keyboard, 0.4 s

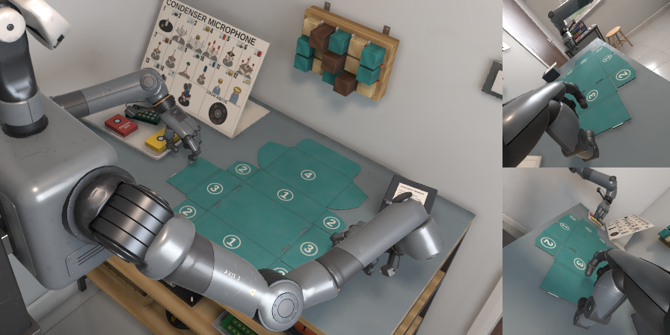R 303 1005 814, -9 99 10, -68 -14 72, 25, tips 17 18 108, 27 75 109, 6 44 75, -13 40 67. L -113 1004 1150, 11 99 -6, -85 12 51, 25, tips 17 -18 108, 27 -75 109, 6 -44 75, -13 -40 67. Camera 1059, 5 67 74, 100 -7 0

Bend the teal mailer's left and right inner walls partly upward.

R> a4 f36 L> a1 f37 w1 e1
